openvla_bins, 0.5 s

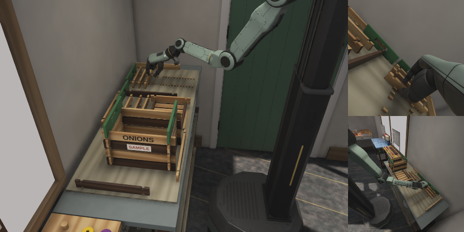R -132 -256 1833, -25 68 69, -97 -22 -14, 5, tips 19 39 148, 21 74 150, 8 52 89, -13 48 79. Base. Camera 948, -1 -81 -58

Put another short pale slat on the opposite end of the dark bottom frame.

109 109 165 120 162 148 13 128 128 128 128 128 128 128 128 128 128 128 128 128 128 128
